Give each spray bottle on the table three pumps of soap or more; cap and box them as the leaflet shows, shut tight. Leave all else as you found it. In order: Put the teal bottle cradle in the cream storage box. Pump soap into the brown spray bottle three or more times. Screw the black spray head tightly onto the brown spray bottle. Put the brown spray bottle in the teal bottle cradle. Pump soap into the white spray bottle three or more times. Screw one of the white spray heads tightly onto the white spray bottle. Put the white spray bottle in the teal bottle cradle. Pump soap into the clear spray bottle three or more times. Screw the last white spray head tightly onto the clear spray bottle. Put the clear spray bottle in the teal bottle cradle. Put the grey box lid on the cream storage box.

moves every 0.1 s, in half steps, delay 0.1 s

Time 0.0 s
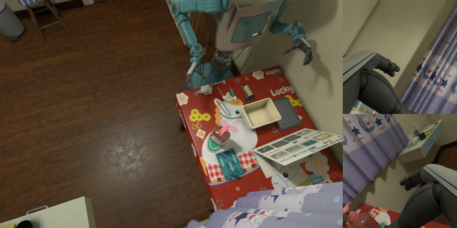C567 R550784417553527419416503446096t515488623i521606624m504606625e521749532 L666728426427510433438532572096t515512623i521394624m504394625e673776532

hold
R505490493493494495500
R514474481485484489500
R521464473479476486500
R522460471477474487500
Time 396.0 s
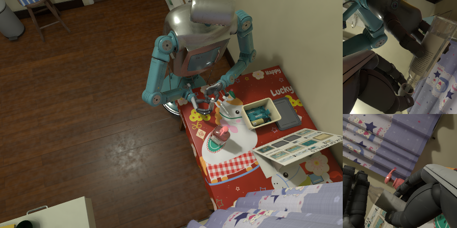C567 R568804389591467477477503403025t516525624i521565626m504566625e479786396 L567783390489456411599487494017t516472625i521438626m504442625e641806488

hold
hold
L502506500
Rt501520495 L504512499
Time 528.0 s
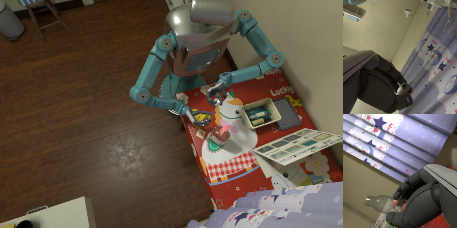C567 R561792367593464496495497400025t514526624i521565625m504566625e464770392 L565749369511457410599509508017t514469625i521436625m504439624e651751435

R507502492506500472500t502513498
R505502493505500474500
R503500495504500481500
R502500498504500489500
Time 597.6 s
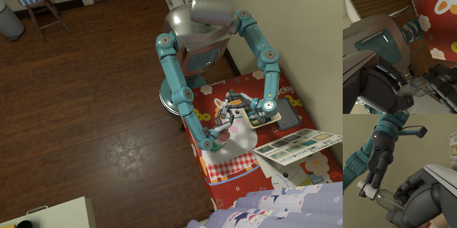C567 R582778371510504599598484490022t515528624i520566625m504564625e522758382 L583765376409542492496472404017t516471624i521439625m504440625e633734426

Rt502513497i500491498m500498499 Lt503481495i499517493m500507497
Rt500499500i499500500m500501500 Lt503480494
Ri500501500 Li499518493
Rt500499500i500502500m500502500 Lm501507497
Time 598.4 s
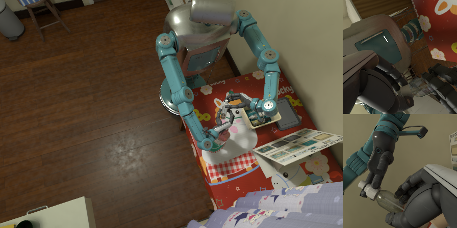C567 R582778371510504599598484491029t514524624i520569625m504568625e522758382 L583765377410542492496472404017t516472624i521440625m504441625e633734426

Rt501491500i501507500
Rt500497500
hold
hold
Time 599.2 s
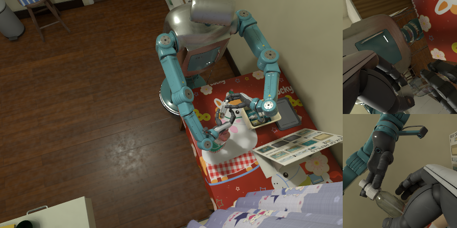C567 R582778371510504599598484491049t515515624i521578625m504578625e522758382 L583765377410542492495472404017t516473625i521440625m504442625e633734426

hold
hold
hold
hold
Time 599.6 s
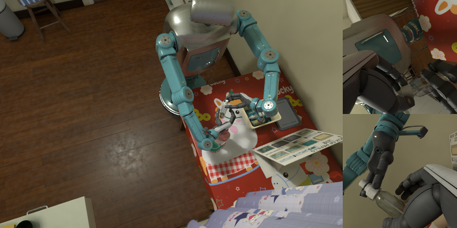C567 R582778371510504599598484491049t515515624i521578625m504578625e522758382 L583765377410542492495472404017t516473625i521440625m504442625e633734426

L501500516t501484496m500502499
L505502544
L512502557498494502500
L515500552499484506500t501482495i499513495m500503499
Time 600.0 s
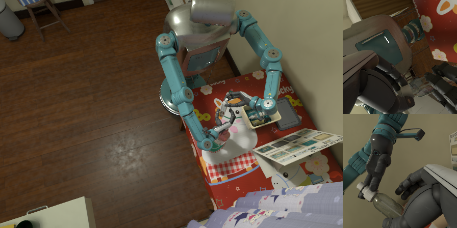C567 R582778371510504599598484491049t515515624i521578625m504578625e522758382 L583765381410542492495472404017t516473625i521440625m504442625e640733428

R493500497498506498500 L516498537500476510500t501480494i499515494e584498556
R482498500493514495500 L517498523499476513500t502478493i499516494m500505498
R472494502490520492500 L515498513499476513500
R466492505488524490500e405440477 L515498511499472513500t502481495i500514495m500504499
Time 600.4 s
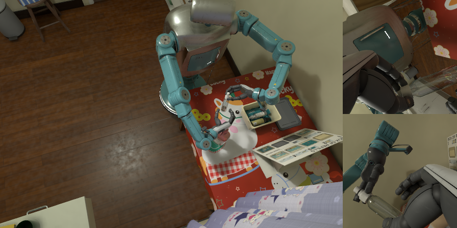C567 R581778371515506599598483487048t515515624i521578625m504578625e514753379 L587765388409536479511472405017t515473624i521440625m504441625e657733439

R462490506485528489500e401444487 L517498513499468515500t502485496i500512496m500502499
R459490507485532489500 L519498514497466515500t502484496i500513495m500503499
R456492505485532487500 L517500513497464515500t502485496
R457490507485532487500 L517498513497464515500
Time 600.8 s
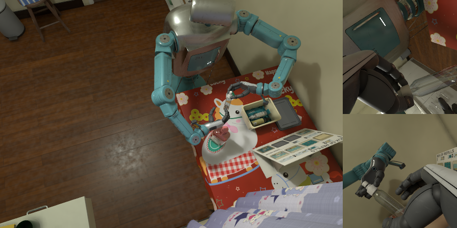C567 R574776372535513593591473470048t515515624i521578625m504578625e493742376 L590765390413527458535473410017t515472624i522440625m504441625e668736451

R457490507485530487500 L517498515498464517500i498512496
R457492507485530489500 L519498512499464516500
R459492507485532489500 L521502512501466516500
R459492509485532487500 L527508511507466513500
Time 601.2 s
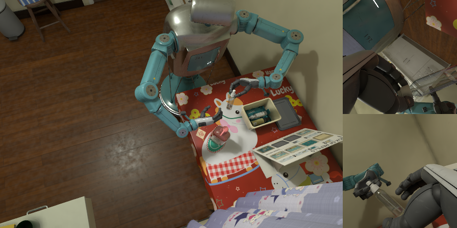C567 R566775373556519581579461453048t515515624i521578625m504578625e473739379 L594764392425517436560477424017t516473624i521440625m504441625e677740465

R459492509485530487500 L535514509513466512500
R459492509485530489500 L538518506515466513500
R459492509485532489500 L540518506517468513500
R459494509485532487500 L538518506517468513500
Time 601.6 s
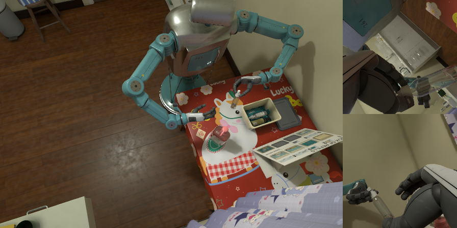C567 R558773374575521563563449442048t515515624i521578625m504578625e456741388 L602766393442517420579489440017t516473624i520439625m504441625e682743477

R459494509485530487500 L538516504517468513500
R461494508485530487500 L538516504517468513500
R461494508485532487500 L536516505517468515500
R471496506488524492500 L536516505516468515500
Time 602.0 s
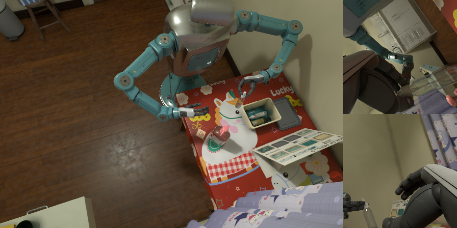C567 R550771375589519542544437436048t515515624i521578625m504578625e444744398 L610770394460523411592503460017t516473624i520439625m504441625e683745487

R486498503 L536516505516468515500
R498500500500502498500 L535516503517468515500
L533514503517468515500
L531512503517468515500
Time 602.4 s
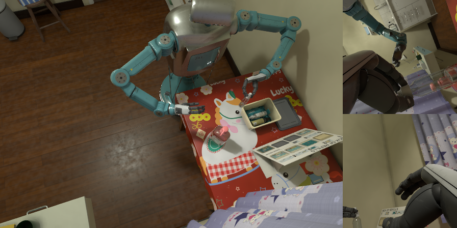C567 R546771375594518530534432435048t515515624i521578625m504578625e440745403 L619774394479531407597517484017t516473624i520439625m504441625e684746496

L531514503516468517500
L533514501516468517500
L531514502518470517500
L531512502518470517500
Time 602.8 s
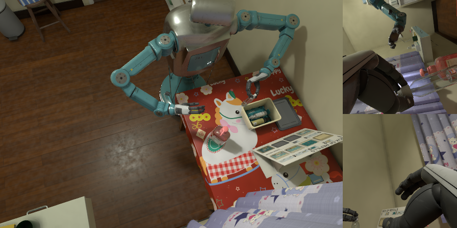C567 R546771375594517531534432435048t515515624i521578625m504578625e440745402 L626777395497541409595529510017t516473624i520439625m504441625e684747502

L531512502516468517500
L529514502516468517500
L529512502518470519500
L529512500518470519500t500485496m501502499
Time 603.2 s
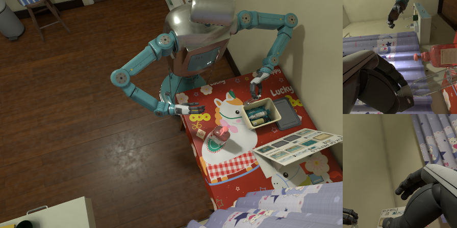C567 R546771375594517531534432435048t515515624i521578625m504578625e440745402 L633781396511553416586538535017t516473624i520439625m504441625e683750505

L527512500518470519500
L527512500518470519500
L527512500518470517500
L525512501518472517500
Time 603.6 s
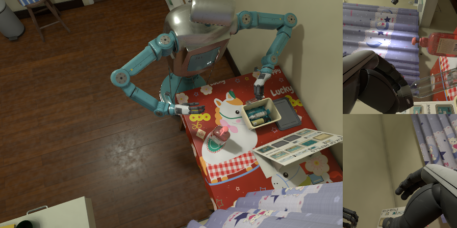C567 R546771375594517531534432435048t515515624i521578625m504578625e440745402 L640784396520566427570542557017t514472624i520440625m504441625e683750506

L525514501518472519500
L524512499518470519500
L524512499520470518500t503485496
L522512499520472518500
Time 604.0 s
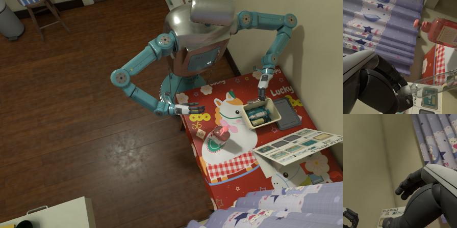C567 R546771375594517531534432435048t515515624i521578625m504578625e440745402 L645787397524578442550541576017t514472624i520440625m504441625e683751505

L522514499520472518500
L522514499520472518500
L522514499520472518500
L520514500520472518500
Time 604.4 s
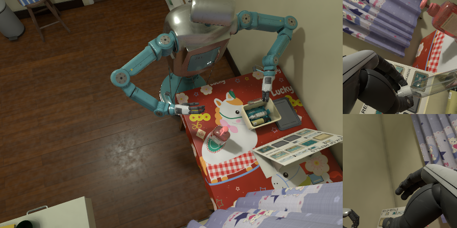C567 R546771375594517531534432435048t515515624i521578625m504578625e440745402 L650791397523588459528534590017t515472624i520440625m504441625e683752501

L520514500520472518500
L518516500520472518500
L518514500520472518500
L518514500522472518500
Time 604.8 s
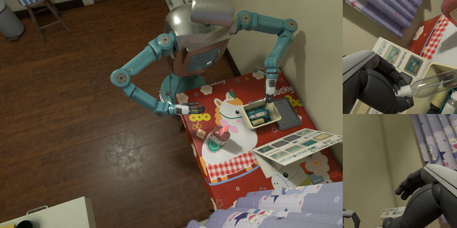C567 R546771375594517531534432435048t515515624i521578625m504578625e440745402 L654794398517596477504522597017t515472624i520440625m504441625e683753496

L518516500522472518500
L516518501522472518500
L515516501522474516500
L515516501524474515500
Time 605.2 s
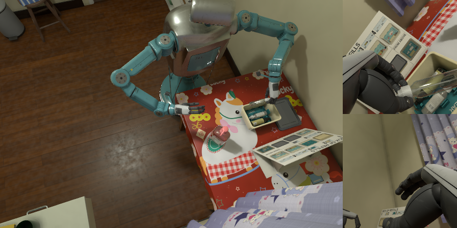C567 R546771375594517531534432435048t515515624i521578625m504578625e440745402 L657798399507600496482505598017t515472624i520440625m504441625e682754490

L515518501524474517500
L512518499522474518500
L513518501522472518500
L513520501524472515500
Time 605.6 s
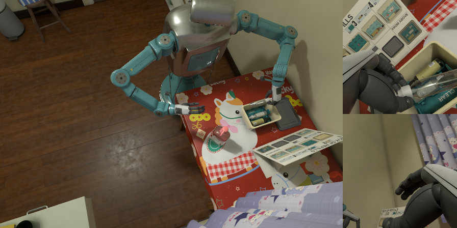C567 R546771375594517531534432435048t515515624i521578625m504578625e440745402 L660801400493599513465486592017t515472624i520440625m504441625e681755484

L511520502524474515500
L508514500519482512500
L504506501
hold
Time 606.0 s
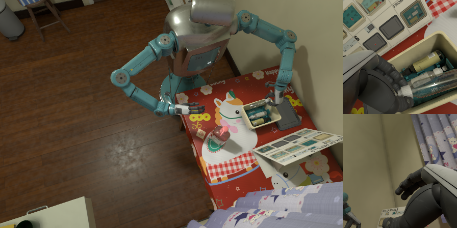C567 R546771375594517531534432435048t515515624i521578625m504578625e440745402 L661805401479594526452467581017t515472624i520440625m504441625e680756478

hold
hold
hold
Lt503485496i500513495m500502499
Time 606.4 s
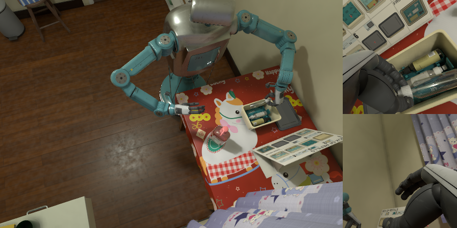C567 R546771375594517531534432435048t515515624i521578625m504578625e440745402 L661805401478594527451466580017t515472624i520440625m504441625e680756478

hold
hold
hold
hold
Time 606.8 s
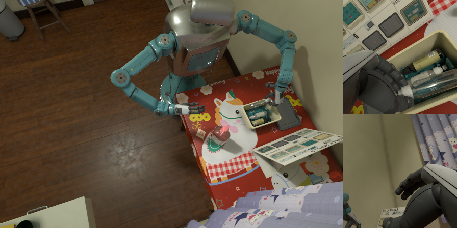C567 R546771375594517531534432435048t515515624i521578625m504578625e440745402 L661805401479594527451466581017t516473624i521440625m504441625e680756478

hold
hold
hold
hold
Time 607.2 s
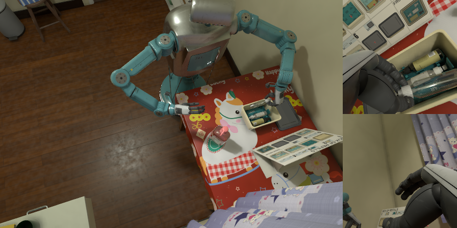C567 R546771375594517531534432435048t515515624i521578625m504578625e440745402 L661805401479594527451466581017t516473624i521440625m504441625e680756478

hold
hold
hold
hold
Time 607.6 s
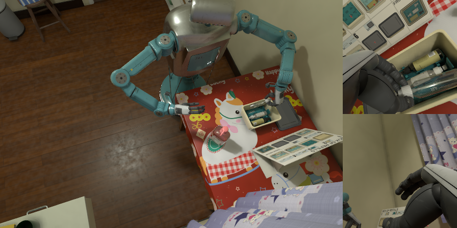C567 R546771375594517531534432435048t515515624i521578625m504578625e440745402 L661805401479594527451466581017t516473624i521440625m504441625e680756478

hold
hold
hold
hold
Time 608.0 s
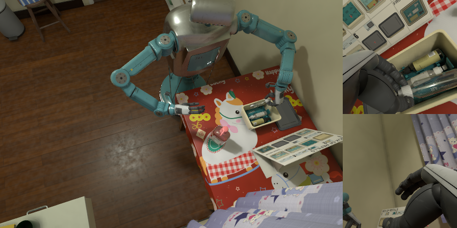C567 R546771375594517531534432435048t515515624i521578625m504578625e440745402 L661805401479594527451466581017t516473624i521440625m504441625e680756478

hold
hold
hold
hold
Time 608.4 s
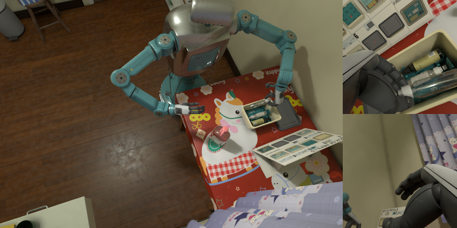C567 R546771375594517531534432435048t515515624i521578625m504578625e440745402 L661805401479594527451466581017t516473624i521440625m504441625e680756478

hold
hold
hold
L507534503495494513500
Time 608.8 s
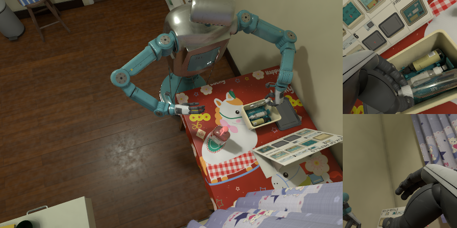C567 R546771375594517531534432435048t515515624i521578625m504578625e440745402 L661805401479594527451466581017t516473624i521440625m504441625e680756478

L513568505489492525500
L514584507490494521500t503483495m500502500
L507580505494496510500t503481494i499514494
L498576500t503479493i499516493m500503499
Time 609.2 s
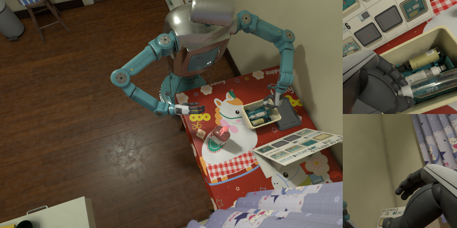C567 R546771375594517531534432435048t515515624i521578625m504578625e440745402 L663816401467592521452464580017t516473624i521440625m504441625e680761483

L496568499500500502500t502481494i499515494m500503499
L498554500t502485496i499513495m500502499
L496538501
L496520499m500501500
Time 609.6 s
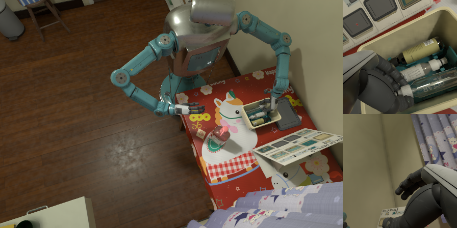C567 R546771375594517531534432435048t515515624i521578625m504578625e440745402 L663830401465591521453464580017t516472624i521440625m504441625e678766483

hold
hold
hold
hold
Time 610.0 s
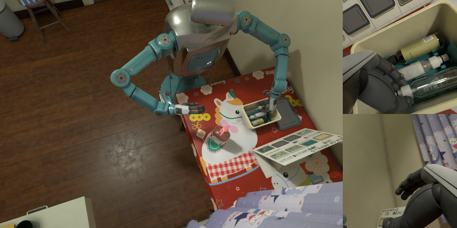C567 R546771375594517531534432435048t515515624i521578625m504578625e440745402 L662833401465591520453464580017t516472624i521440625m504441626e677767483

hold
hold
hold
hold
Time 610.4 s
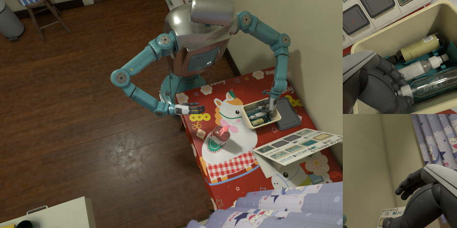C567 R546771375594517531534432435048t515515624i521578625m504578625e440745402 L662833401465591520453464580017t516472624i521440625m504441626e677767483

Lt502485496i499512496m500502499
Lt501493498i500506498m500501499
Lt500501500i501500500m500499500
Li500499500
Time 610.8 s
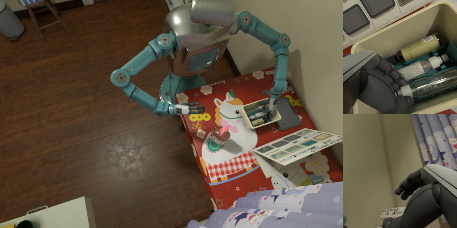C567 R546771375594517531534432435048t515515624i521578625m504578625e440745402 L662833401465591520453464580017t516472624i521439625m504441625e677767483

Lt500502500i500498500m500498500
Lt500502500i499498500m500497500
Lt500503500i500497500m500496500
Lt500504500i500494500m500489500
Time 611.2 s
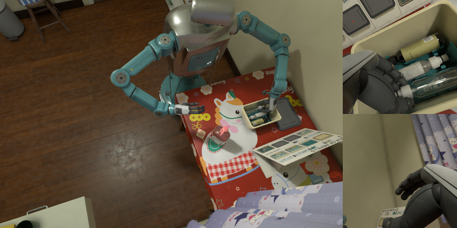C567 R546771375594517531534432435048t515515624i521578625m504578625e440745402 L662833401465591520453464580022t515475624i521437625m504439625e677767483

Lt500502500m500489500
Lm500493500
Li500498500
hold
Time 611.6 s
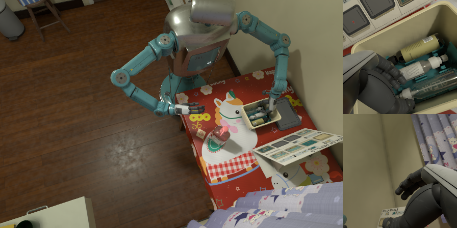C567 R546771375594517531534432435048t515515624i521578625m504578625e440745402 L662833401465591520453464580031t515477624i521431625m504430625e677767483

Lm500499500
Lt499501500
hold
L500494500m500499501
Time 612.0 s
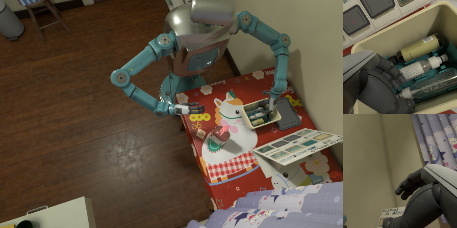C567 R546771375594517531534432435048t515515624i521578625m504578625e440745402 L662833401465591520453464580031t516476624i521430625m504430625e677767483

L500482500
L502466500e507480503
L502454500m500501500
L500442500t500499500
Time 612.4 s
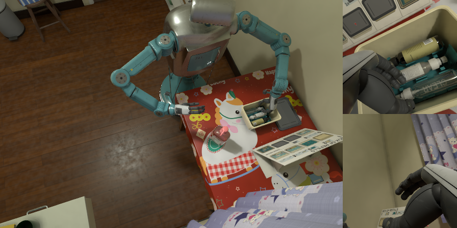C567 R546771375594517531534432435048t515515624i521578625m504578625e440745402 L662829401465591520453464580033t515477624i521430625m504429626e678766483

L498434500500500500500
L502426500
L500422500
L500440500
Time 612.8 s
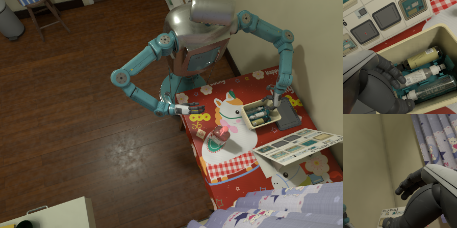C567 R546771375594517531534432435048t515515624i521578625m504578625e440745402 L662816401465592520452464580032t515476624i521430625m504430626e680760484

L500472500
hold
hold
hold
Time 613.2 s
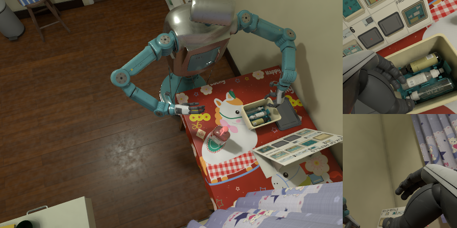C567 R546771375594517531534432435048t515515624i521578625m504578625e440745402 L662808401465592520453464580031t515476624i521430625m504430626e680758483

hold
hold
hold
hold
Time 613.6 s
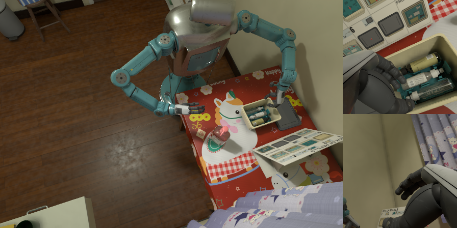C567 R546771375594517531534432435048t515515624i521578625m504578625e440745402 L662808401465592520453464580031t515476624i521430625m504430626e680758483

hold
hold
B499502497
B495511485
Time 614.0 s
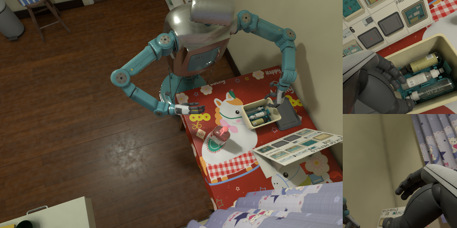C567 R546771375594517531534432435048t515515624i521578625m504578625e440745402 L662808401465592520453464580031t515476624i521430625m504430626e680758483

B488524468
B483536452
B480543443
B479544441
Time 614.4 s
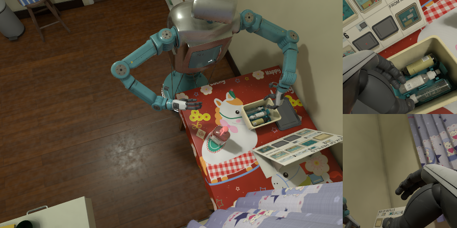C567 R542771383596517522528432432048t515515624i521578625m504578625e439745419 L660808399467592523460464584031t515476624i521430625m504430626e685758479

B481539447
B486530460
B493516478
hold
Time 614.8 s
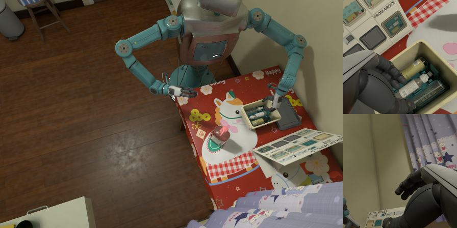C567 R538771399598517507517432428048t515515624i521578625m504578625e441745451 L657808396471592528474464590031t515476624i521430625m504430626e694758470

hold
hold
hold
hold
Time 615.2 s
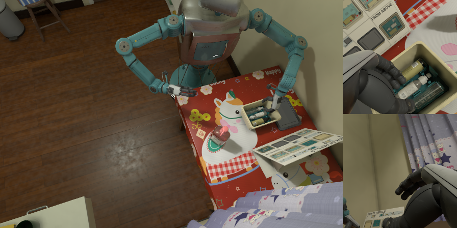C567 R537771399598517506516432428048t515515624i521578625m504578625e441745452 L656808395471592528475464590031t515476624i521430625m504430626e694758469

hold
hold
Lt500504501i499495501m500504497
Lt500515502i498483502m501517486
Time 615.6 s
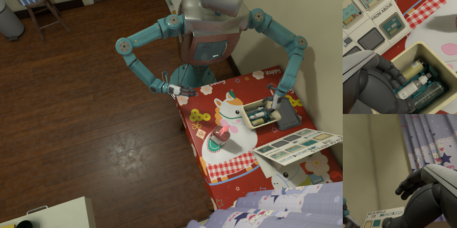C567 R537771399598517506516432428048t515515624i521578625m504578625e441745452 L656808395471592528475464590031t515476624i521430625m504430626e694758469

Lt500527501i496474501m501527467
Lt500530498i495470497m502521461
Lt500523497m501510468
Lm501502480
